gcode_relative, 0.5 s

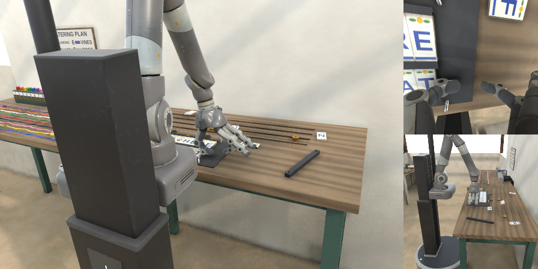R 372 -53 882, 0 -21 -98, 0 -98 21, 40, tips 0 -33 157, 30 125 157, 0 30 160, -30 124 157. Base. Camera -538 -505 1382, 80 46 -38, 47 -88 -6

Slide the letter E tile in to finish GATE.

G91 G1 X61.9 Y54.6 Z29.0 A1.2 B0.8 C27.1 S40.2
